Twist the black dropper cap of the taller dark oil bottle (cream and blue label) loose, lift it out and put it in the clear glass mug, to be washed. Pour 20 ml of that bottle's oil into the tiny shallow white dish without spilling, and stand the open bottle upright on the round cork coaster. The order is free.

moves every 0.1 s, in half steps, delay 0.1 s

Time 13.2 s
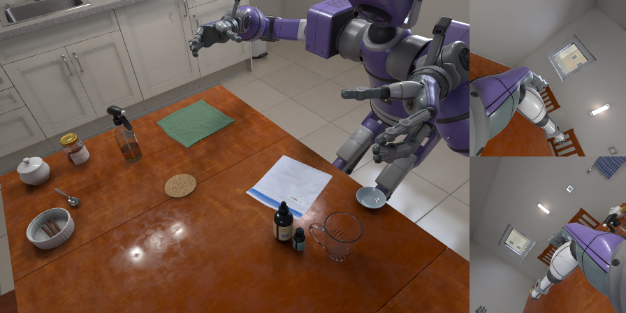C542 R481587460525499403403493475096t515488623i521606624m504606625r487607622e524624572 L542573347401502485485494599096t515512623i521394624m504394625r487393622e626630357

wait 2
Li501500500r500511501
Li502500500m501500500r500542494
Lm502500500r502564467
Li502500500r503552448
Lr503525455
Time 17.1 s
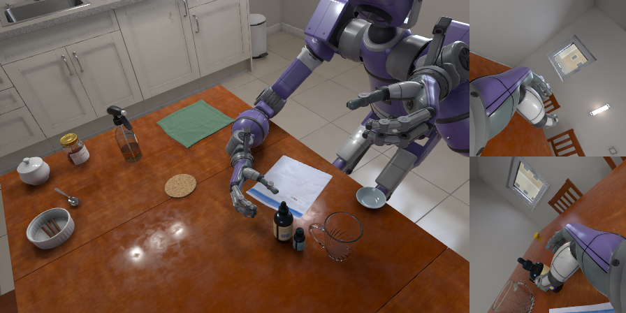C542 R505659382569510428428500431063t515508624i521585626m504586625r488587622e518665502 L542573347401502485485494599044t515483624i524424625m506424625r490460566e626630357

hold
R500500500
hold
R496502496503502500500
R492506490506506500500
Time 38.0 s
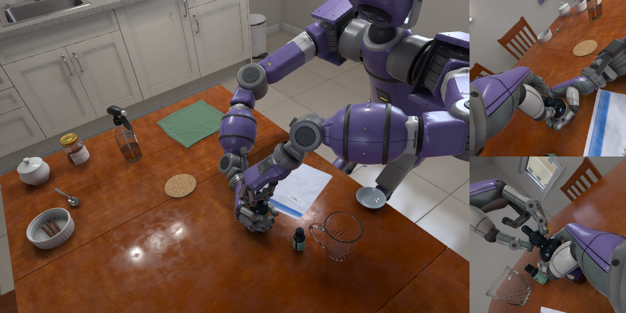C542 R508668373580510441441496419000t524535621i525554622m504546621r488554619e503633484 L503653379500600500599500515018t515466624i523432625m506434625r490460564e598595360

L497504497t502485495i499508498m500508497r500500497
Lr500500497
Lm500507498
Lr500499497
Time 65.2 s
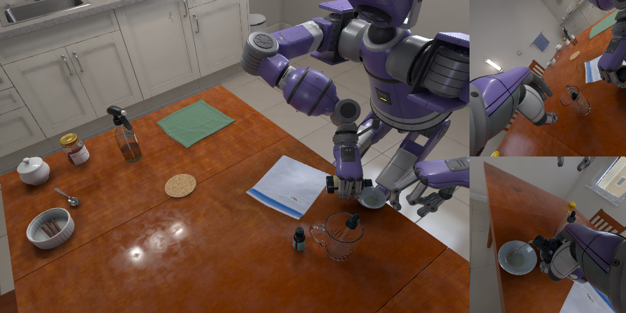C542 R564673394504598482484483403000t518535620i522554623m503546622r488554620e509601467 L574630348465593489592533478036t515479625i524428625m506428625r490459566e678612374

hold
hold
hold
hold
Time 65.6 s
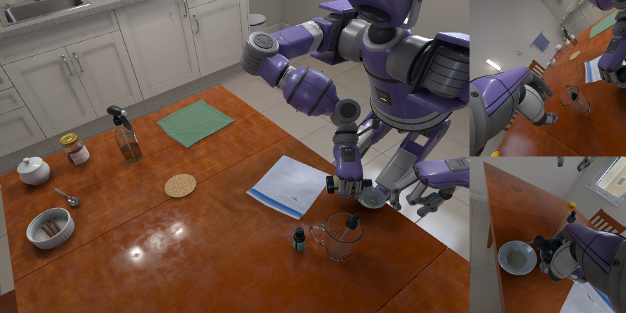C542 R564673394504598482484483403000t518535620i522554623m503546622r488554620e509601466 L574630348465593489592533478036t515479625i524428625m506428625r490459566e678612374

R500500500500500503500
hold
R500500500502500504500
hold
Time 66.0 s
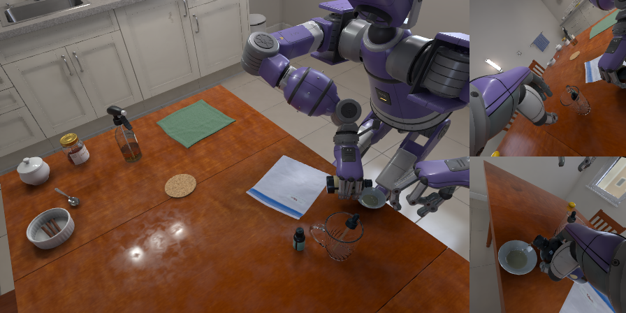C542 R564674394502598483484483403000t518535620i522554623m503546622r488554620e509601466 L574630348465593489592533478036t515479625i524428625m506428625r490459566e678612374

hold
hold
hold
hold
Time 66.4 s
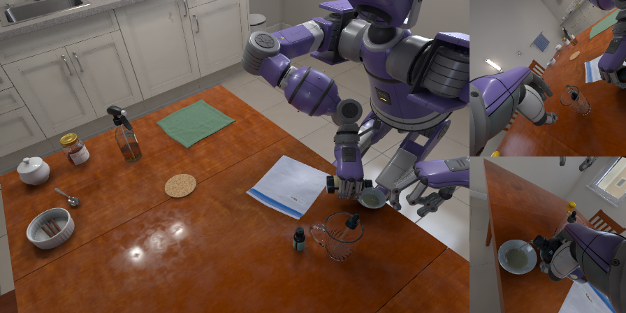C542 R564674394501599483484483403000t518535620i522554623m503546622r488554620e509600466 L574630348465593489592533478036t515479625i524428625m506428625r490459566e678612374

hold
hold
hold
hold
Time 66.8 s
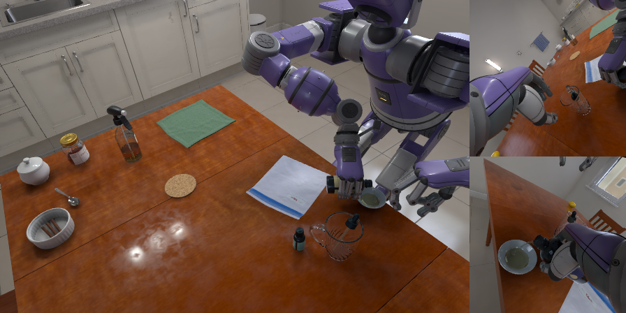C542 R564674394501599483484483403000t518535620i522554623m503546622r488554620e509600466 L574630348465593489592533478036t515479625i524428625m506428625r490459566e678612374

hold
hold
hold
hold
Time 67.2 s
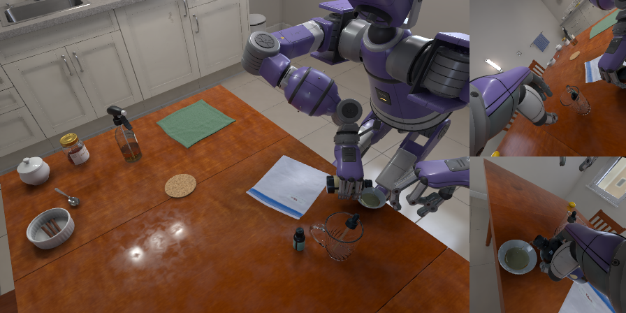C542 R564674394501599483484483403000t518535620i522554623m503546622r488554620e509600466 L574630348465593489592533478036t515479625i524428625m506428625r490459566e678612374

hold
hold
hold
hold
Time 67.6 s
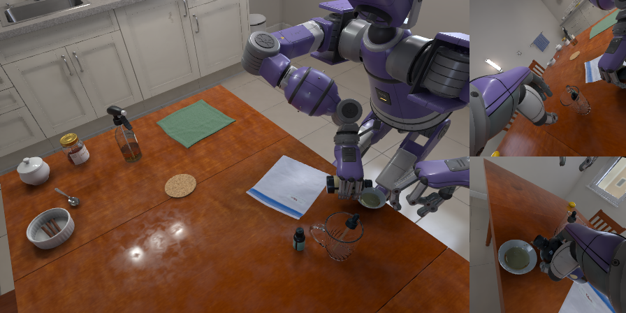C542 R564674394501599483484483403000t518535620i522554623m503546622r488554620e509600466 L574630348465593489592533478036t515479625i524428625m506428625r490459566e678612374

hold
hold
hold
hold
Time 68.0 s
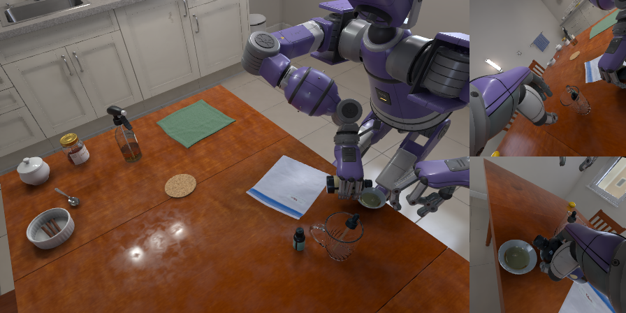C542 R564674394501599483484483403000t518535620i522554623m503546622r488554620e509600466 L574630348465593489592533478036t515479625i524428625m506428625r490459566e678612374

hold
hold
hold
hold
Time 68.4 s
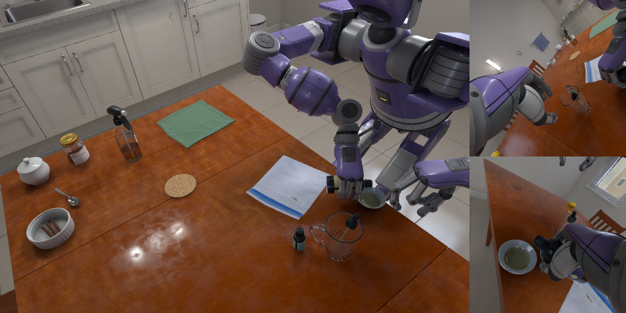C542 R564674394501599483484483403000t518535620i522554623m503546622r488554620e509600466 L574630348465593489592533478036t515479625i524428625m506428625r490459566e678612374

hold
hold
hold
hold
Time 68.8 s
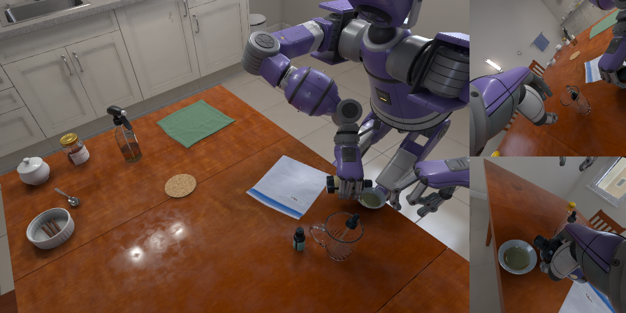C542 R564674394501599483484483403000t518535620i522554623m503546622r488554620e509600466 L574630348465593489592533478036t515479625i524428625m506428625r490459566e678612374

hold
hold
hold
hold
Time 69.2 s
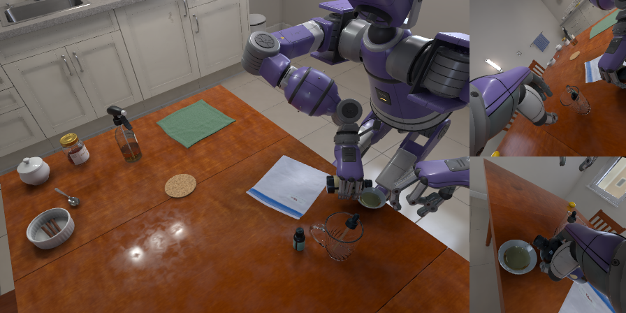C542 R564674394501599483484483403000t518535620i522554623m503546622r488554620e509600466 L574630348465593489592533478036t515479625i524428625m506428625r490459566e678612374

hold
hold
hold
hold
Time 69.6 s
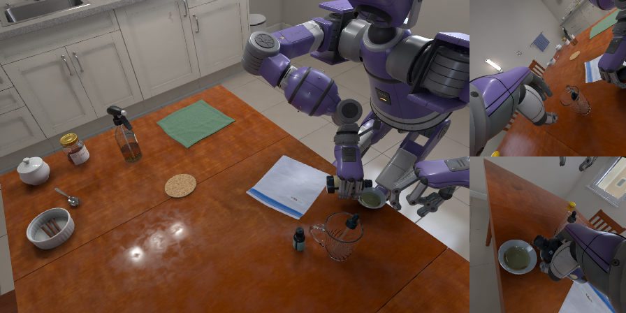C542 R564674394501599483484483403000t518535620i522554623m503546622r488554620e509600466 L574630348465593489592533478036t515479625i524428625m506428625r490459566e678612374

hold
hold
hold
R500496500498500493500
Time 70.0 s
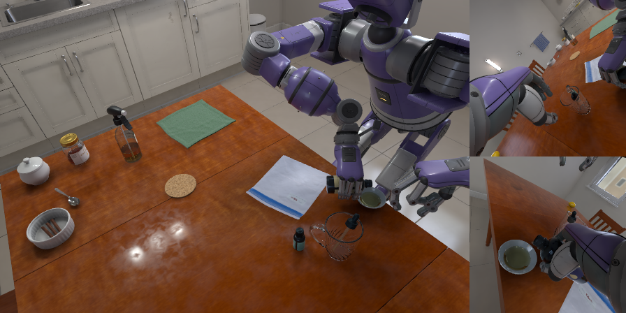C542 R564674394501599483484483403000t518535620i522554623m503546622r488554620e509600466 L574630348465593489592533478036t515479625i524428625m506428625r490459566e678612374

R501492501498500485500
R503488500499500480500
R504486498498500479500
R504488498498500479500
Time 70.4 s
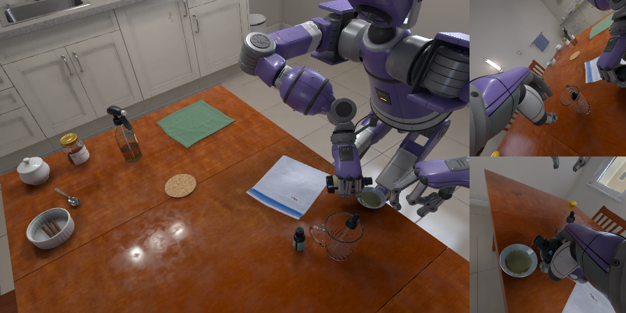C542 R565671393514597481482484403000t518535620i522554623m503546622r488554620e506603470 L574630348465593489592533478036t515479625i524428625m506428625r490459566e678612374

R504490501498500482500
R501494501498500490500
hold
hold
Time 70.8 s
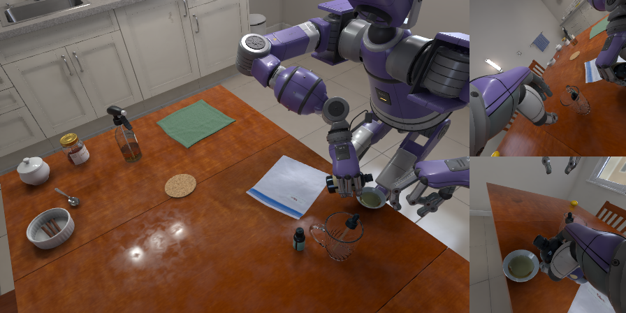C542 R566670394523595480481484403000t518535620i522554623m503546622r488554620e504605473 L574630348465593489592533478036t515479625i524428625m506428625r490459566e678612374

hold
hold
hold
hold
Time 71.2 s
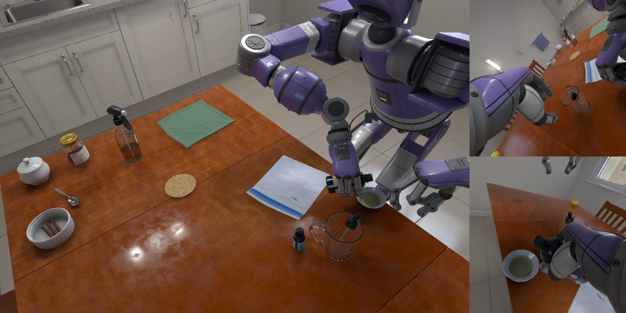C542 R566670394523595480481484403000t518535620i522554623m503546622r488554620e504605473 L574630348465593489592533478036t515479625i524428625m506428625r490459566e678612374

hold
hold
hold
hold
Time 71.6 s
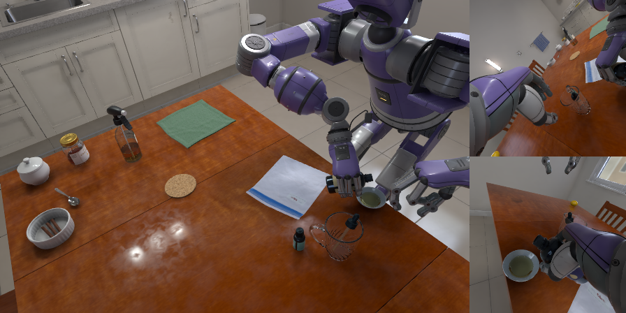C542 R566670394523595480481484403000t518535620i522554623m503546622r488554620e504605473 L574630348465593489592533478036t515479625i524428625m506428625r490459566e678612374

hold
hold
R501498499500500497500
R503498500500500492500
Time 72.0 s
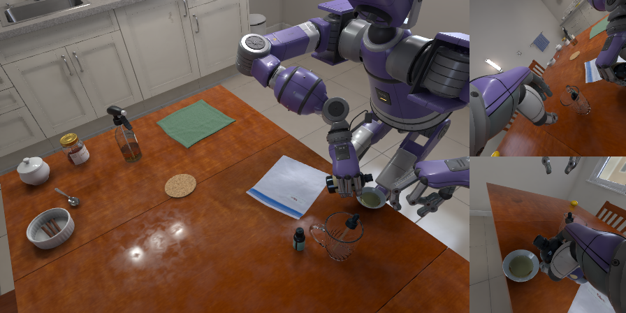C542 R566670393523595480481484403000t518535620i522554623m503546622r488554620e504605473 L574630348465593489592533478036t515479625i524428625m506428625r490459566e678612374

R503500500499500486500
R504498501498500482500
R506496500497500476500
R506494500497500470500
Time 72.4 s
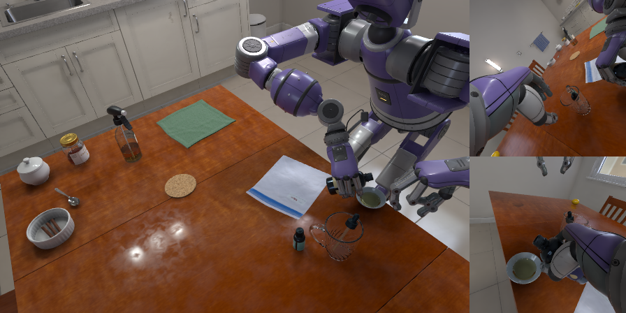C542 R568670393536591479479486403000t518535620i522554623m503546622r488554620e502609477 L574630348465593489592533478036t515479625i524428625m506428625r490459566e678612374

R500490500496502469500
R489484503496506472500
R469474507496512472500
R451468509495516473500
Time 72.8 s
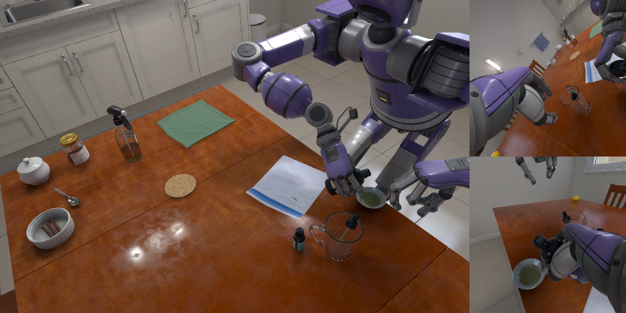C542 R565666394554580474471489405000t518535620i522554623m503546622r488554620e498615486 L574630348464593489592533478036t515479625i524428625m506428625r490459566e678612374

R430466512495522476500
R411464514495526476500
R403468517495526476500e485496581
R400478517492524476500e491500578
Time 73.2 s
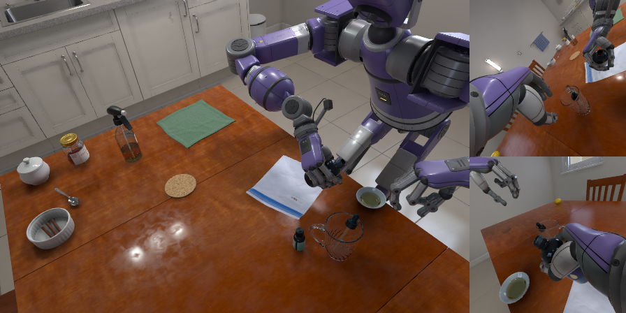C542 R548658396562568460453492412000t518535620i522554623m503546622r488554620e495616502 L574630349464593489592533478036t515479625i524428625m506428625r490459566e678612374

R397484518490524478500
R399488519490522478500
R397490518488522478500
R397494518488522478500
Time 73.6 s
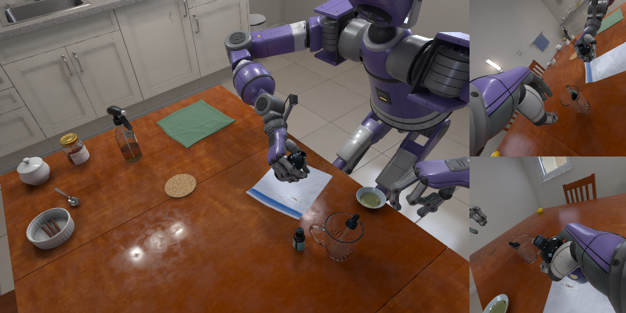C542 R526655400564552444437494422000t518535620i522554623m503546622r488554620e494618517 L574630348464593489592533478036t515479625i524428625m506428625r490459566e678612374

R400496517488522478500
R397498518486522479500
R397500518485520481500
R397500518483520480500
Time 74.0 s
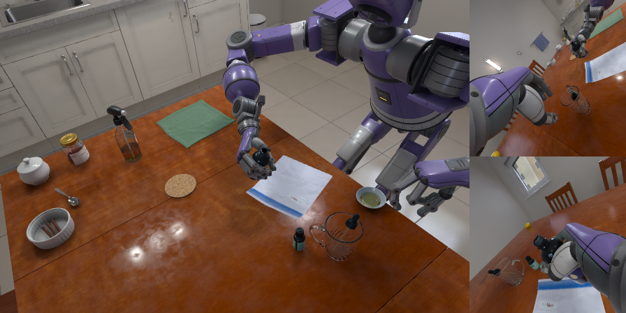C542 R504653403562536430425498433000t518535620i522554623m503546622r488554620e496620525 L574630349464593489592533478036t515479625i524428625m506428625r490459566e678612374

R402502516485520481500
R402502516484520482500
R400504517484520482500
R399504516484520485500
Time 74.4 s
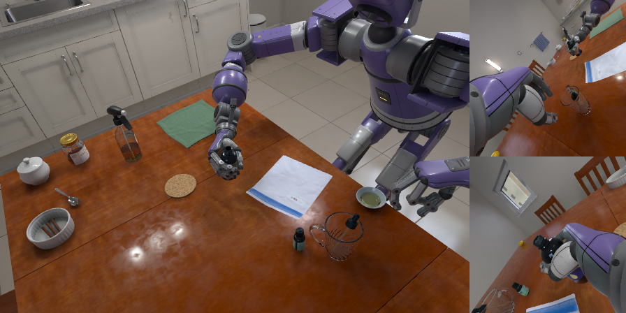C542 R482653406554518418416502445000t518535620i522554623m503546622r488554620e496623526 L574630348465593489592533478036t515479625i524428625m506428625r490459566e678612374

R402504516487518488500
R400504515490520491500
R403504514494520495500
R409510514499518499500
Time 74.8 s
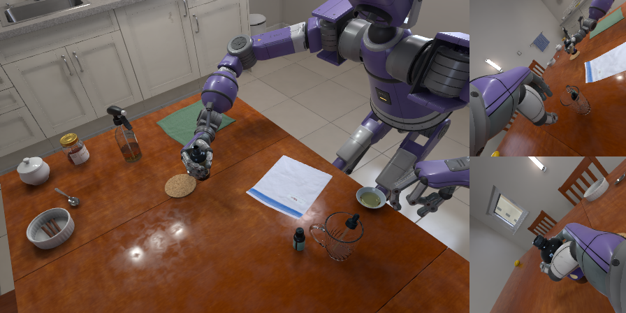C542 R460654409543507410410504457000t518535620i522554623m503546622r488554620e496625522 L574630349465593489592533478036t515479625i524428625m506428625r490459566e678612374

R421514512500514500500
R437520507500512500500
R461526505500510500500
R478526504
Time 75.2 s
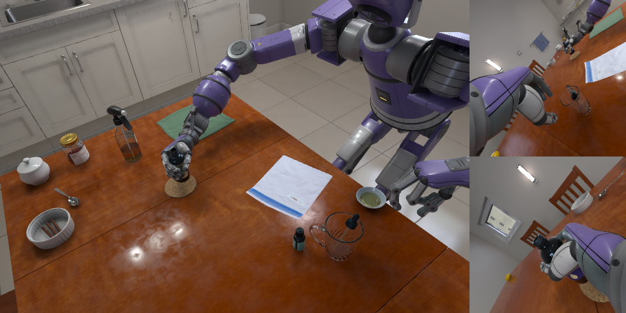C542 R446658411536507407407503465000t518536620i522554623m503546622r488554620e496627515 L574630348465593489592533478036t515479625i524428625m506428625r490459566e678612374

R492520500
R497514500
hold
R500500500
